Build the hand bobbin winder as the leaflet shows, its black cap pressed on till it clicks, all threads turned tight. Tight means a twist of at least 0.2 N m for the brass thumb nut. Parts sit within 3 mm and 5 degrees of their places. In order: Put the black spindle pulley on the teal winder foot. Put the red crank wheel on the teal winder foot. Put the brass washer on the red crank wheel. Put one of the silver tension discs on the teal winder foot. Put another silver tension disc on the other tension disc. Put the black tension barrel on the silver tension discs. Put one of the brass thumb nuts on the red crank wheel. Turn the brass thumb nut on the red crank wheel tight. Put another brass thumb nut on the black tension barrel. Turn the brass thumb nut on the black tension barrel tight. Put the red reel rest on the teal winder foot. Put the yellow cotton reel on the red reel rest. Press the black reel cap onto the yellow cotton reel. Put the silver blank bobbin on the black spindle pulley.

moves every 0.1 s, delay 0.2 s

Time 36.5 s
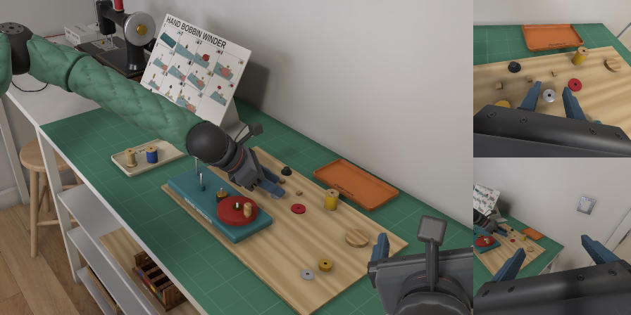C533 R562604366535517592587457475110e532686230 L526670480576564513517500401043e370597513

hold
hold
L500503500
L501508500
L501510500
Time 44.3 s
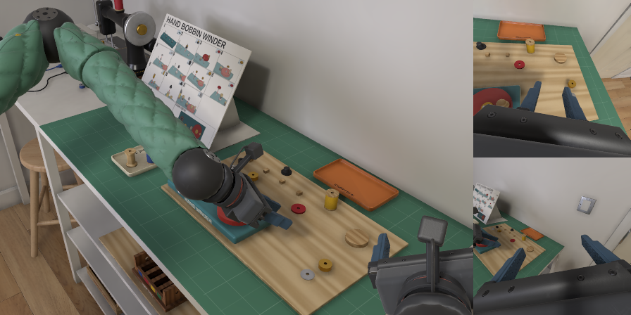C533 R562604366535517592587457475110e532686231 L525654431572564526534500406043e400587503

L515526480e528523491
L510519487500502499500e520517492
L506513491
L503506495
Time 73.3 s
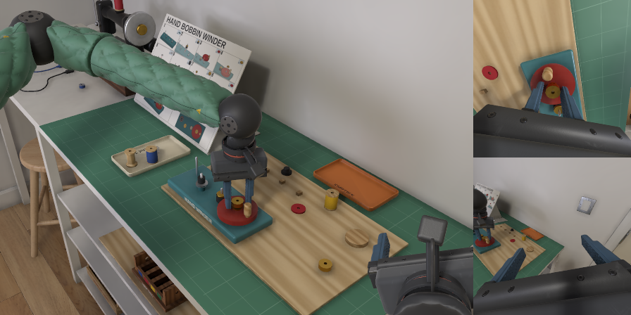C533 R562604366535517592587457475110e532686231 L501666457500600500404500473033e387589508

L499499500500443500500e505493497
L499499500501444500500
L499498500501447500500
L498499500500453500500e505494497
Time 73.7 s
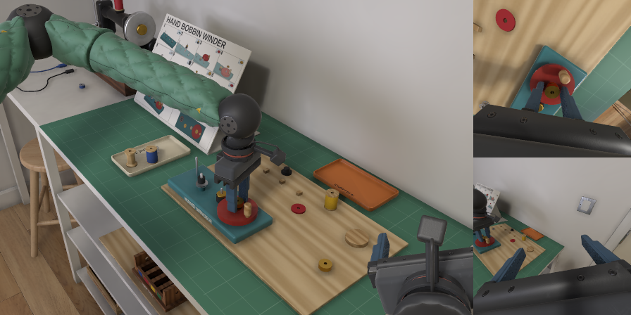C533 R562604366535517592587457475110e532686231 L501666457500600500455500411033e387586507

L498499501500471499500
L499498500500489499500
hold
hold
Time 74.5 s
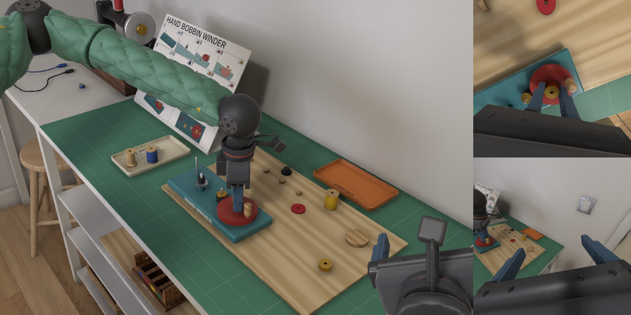C533 R562604366535517592587457475110e532686231 L501666457500600500490500401025e388582506

L498499500500556500500
L499499500500556500500e503512502
L499499500500557500500
L499499501500557500500e504510501
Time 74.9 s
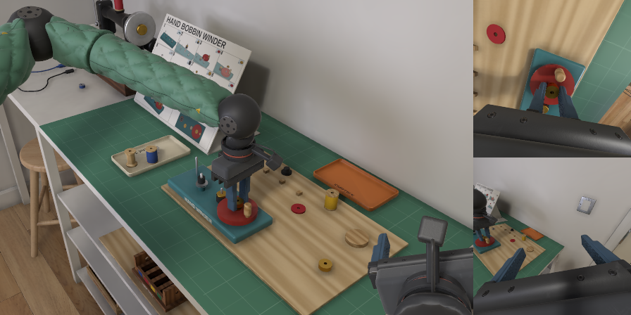C533 R562604366535517592587457475110e532686231 L501666457500600500422500437024e387587508

L499499501500554500500
L499499501500544500510
L500499501500509500509
L500499501500473500500e505497498
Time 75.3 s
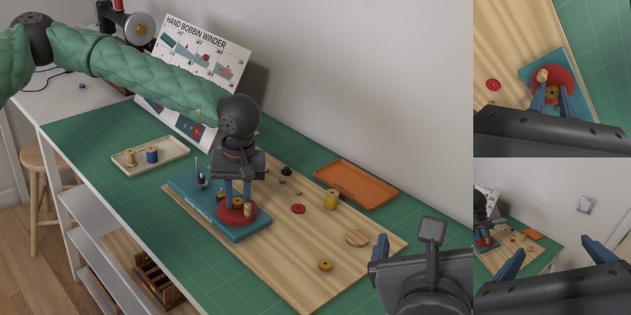C533 R562604366535517592587457475110e532686231 L501666457500600500401500512024e387590509

L499499499500452500500
L498497499500445500500e505492497
L498498499500444500500
L499499500500442500500
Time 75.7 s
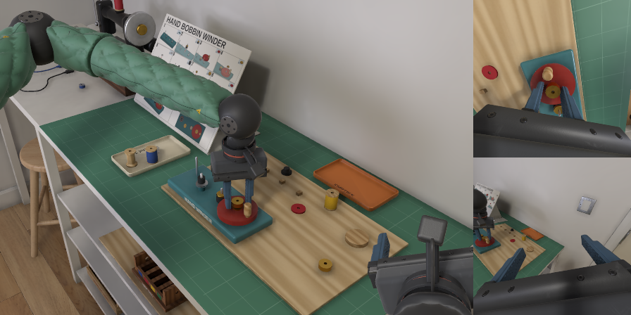C533 R562604366535517592587457475110e532686231 L501666457500600500404500473033e387589508

L499499500500444500500e505494497
L499498501501443500500
L498498500501446500500
L498499499500457500481e505494497
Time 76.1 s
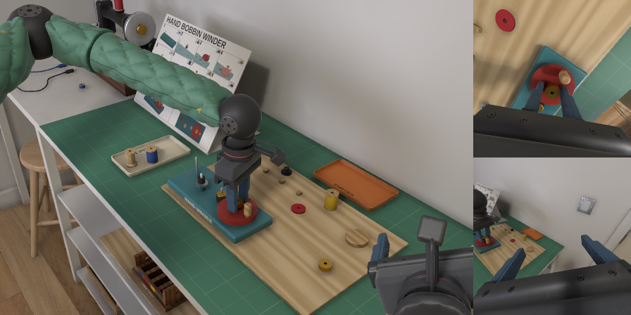C533 R562604367535517592587457475110e532686231 L501666457500600500455500411033e388586507

L498499500500492500500
L499498500500526499500
L499499500500548499500
L499499500500555500500e504512502
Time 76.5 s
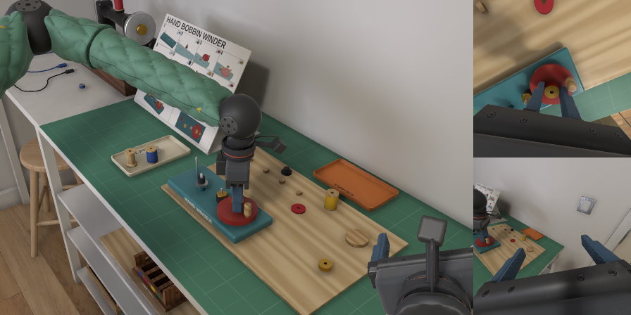C533 R562604366535517592587457475110e532686231 L501666457500600500489500401025e388582506

L499499500500558500500
L499499500500558500500e503512502
L499499500500557500500
L499499500500556500500e504511501
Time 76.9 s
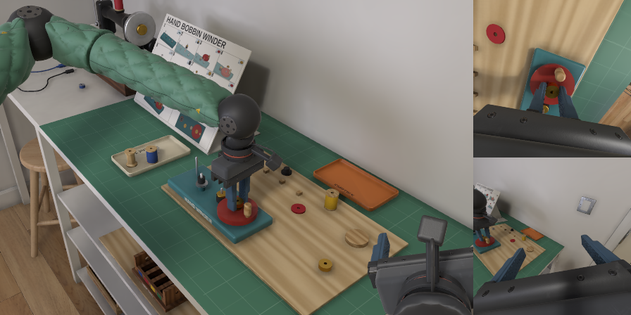C533 R562604366535517592587457475110e532686231 L501666457500600500421500438024e387587508

L499499500500553500500
L499499500500543500510
L499499500500510500509e504504500
L500499500500474500500
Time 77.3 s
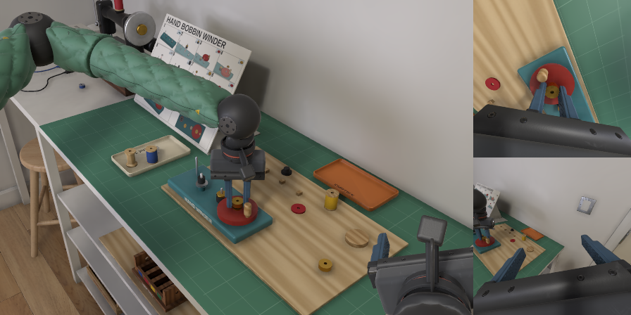C533 R562604366535517592587457475110e532686231 L501666457500600500401500511024e387590508

L500499500500453500500e505496498
L499498500500446500500
L498498500500443500500e504492497
L498499500500443500500
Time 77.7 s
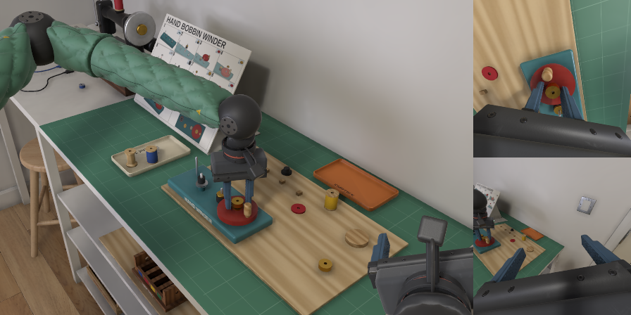C533 R562604366535517592587457475110e532686231 L501666457500600500404500473033e387590508

L499498500500443500500e505492497
L499498500500443499500
L498499500500447499500
L498499500500457500481e505495497
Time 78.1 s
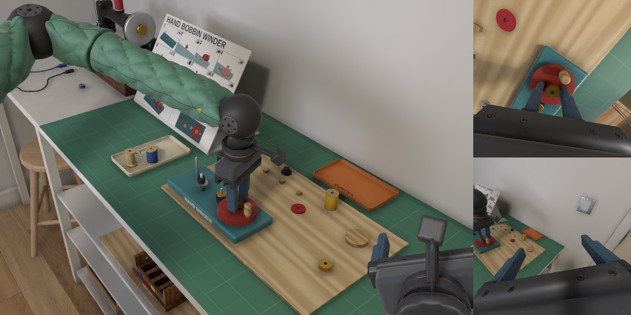C533 R562604366535517592587457475110e532686231 L501666457500600500455500411033e388585507

L499498500500490500500
L499498500500526500500
L499499500500548500500e504512502
L498499500500555500500
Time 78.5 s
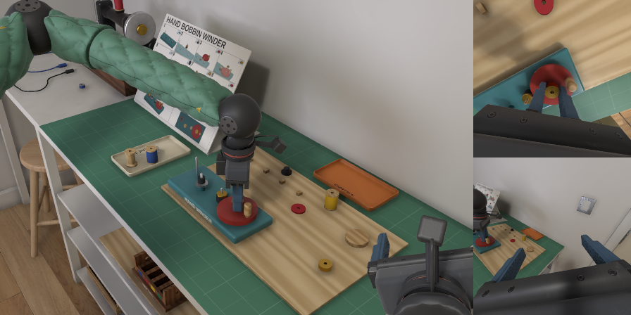C533 R562604366535517592587457475110e532686231 L501666457500600500489500401025e388583507

L499499500500557500500e504512502
L499499500500558500500
L499499500500557500500e503512502
L499499500500556500500
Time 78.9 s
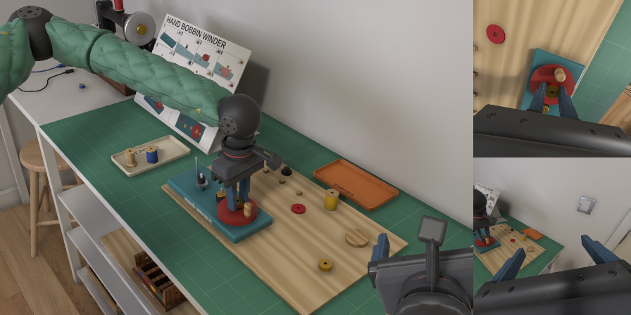C533 R562604366535517592587457475110e532686231 L501666457500600500422500438024e387587508

L499499501500553500500e504510501
L499499501500544500510
L499499501500509500509
L500499500500473500500e506499498
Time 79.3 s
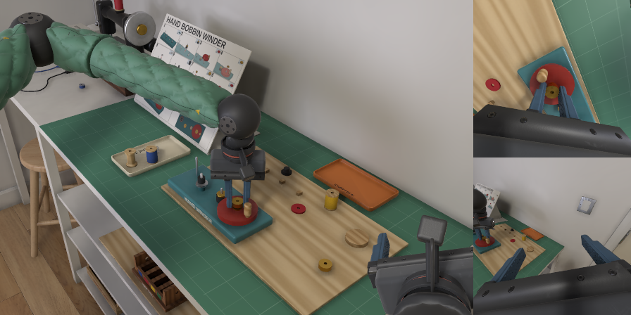C533 R562604366535517592587457475110e532686231 L501666457500600500401500512024e387590509

L499499500500452500500
L499498499500445500500e505493497
L498498500500444500500
L499498500500442500500
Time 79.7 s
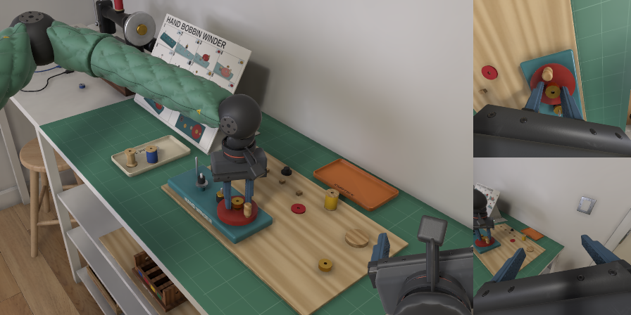C533 R562604366535517592587457475110e532686231 L501666457500600500404500473033e387590508

L499499500500444500500e505493497
L499499500500443500500
L498498500501447500500
L498499500501458500481
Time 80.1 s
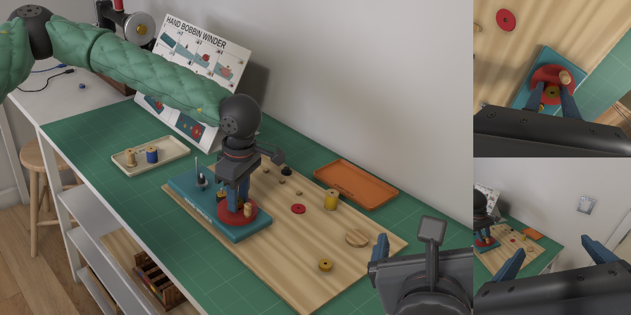C533 R562604366535517592587457475110e532686231 L501666457500600500456500410033e388586507

L499499500500491499500e504500499
L499499500500527500500
L498498500500548500500
L498498500500554500500e503512502
